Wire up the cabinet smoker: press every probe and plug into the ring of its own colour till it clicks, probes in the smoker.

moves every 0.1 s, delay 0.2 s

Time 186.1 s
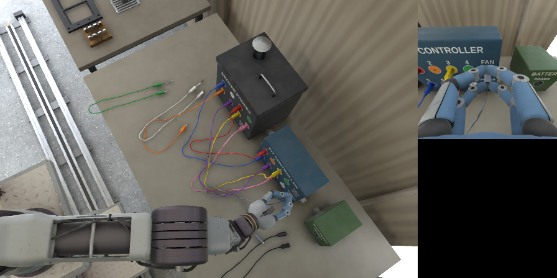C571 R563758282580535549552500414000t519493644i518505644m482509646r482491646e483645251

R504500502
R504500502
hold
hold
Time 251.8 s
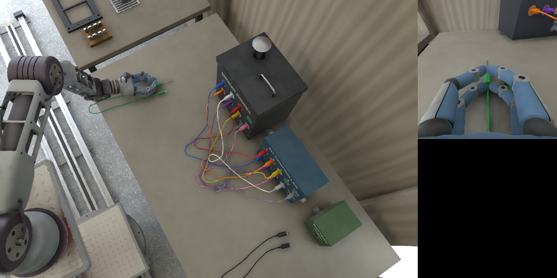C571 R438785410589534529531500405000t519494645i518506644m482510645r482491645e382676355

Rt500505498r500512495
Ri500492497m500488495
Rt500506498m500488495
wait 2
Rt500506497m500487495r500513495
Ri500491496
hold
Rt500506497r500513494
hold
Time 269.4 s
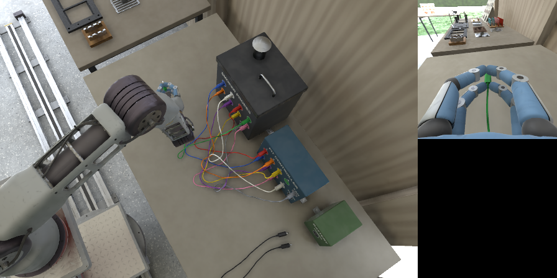C571 R455760392469534589595500533000t519493645i518505644m482510646r482492646e456646319

R516458481500512500500
R524467473500514500500
R529480467500516501500
R531491465501517501500
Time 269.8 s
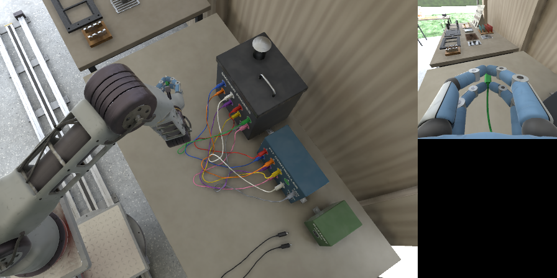C571 R462742384485535593599500516000t519493645i518505644m482510646r482492646e455627312

R531498466501518500500
R530500467500518500500
R528500468500518500500
R528500468500518500500
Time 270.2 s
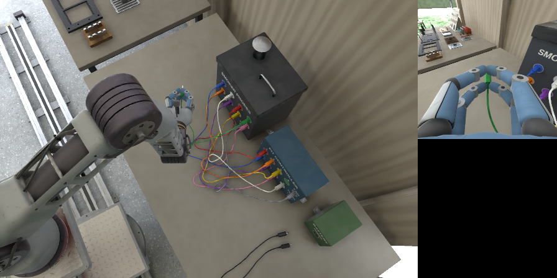C571 R476739369509534594600500490000t519493645i518505644m482510646r482492646e460624303

R527500470500518500500
R527500470500518500500
R527500471500518500500
R527500470500519500500
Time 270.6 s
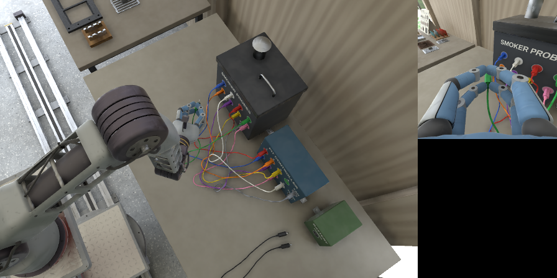C571 R489739356533534588594501465000t519493645i518505644m482510646r482492646e463623297

R528500470500519500500
R529500469500518500500
R530500468499518500500
R531500467499518499500
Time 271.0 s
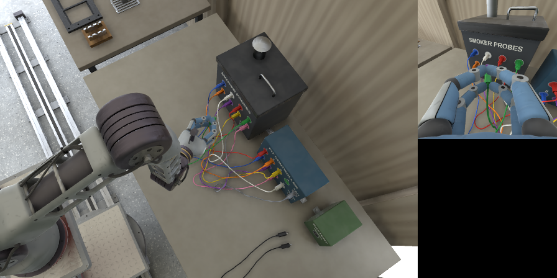C571 R501739342555534576581501441000t519493645i518505644m482510646r482492646e465623293

R533499464500518499500
R535500463500517500500
R535500463500516500500
R535500463500513500500
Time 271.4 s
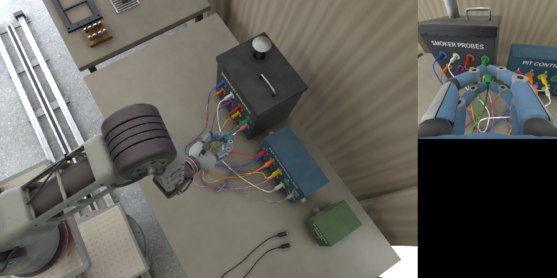C571 R516739326573534559563500422000t519493645i518505644m482510646r482492646e468623288

R536500461500509500500
R537499461500505500500
R536500461
R536501461
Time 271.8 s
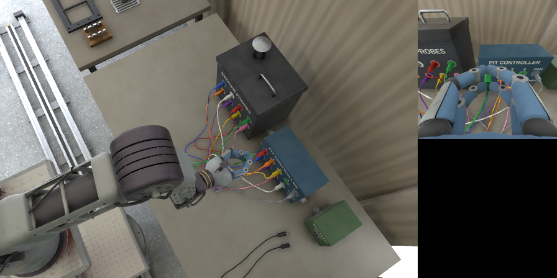C571 R532739309581534548551500414000t519493645i518505644m482510646r482492646e472623276

R535507462
R533516466
R526529476
R517538486
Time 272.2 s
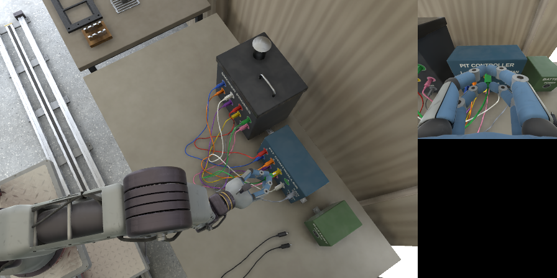C571 R546742293581534548551500414000t519493645i518505644m482510646r482492646e477628260

R508536495
R503528498
R501516500
hold
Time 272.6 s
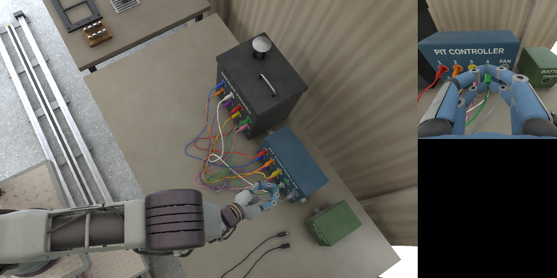C571 R551756290581534548551500414000t519493645i518505644m482510646r482492646e482642257

hold
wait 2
R503500503
R507500505
R509500506
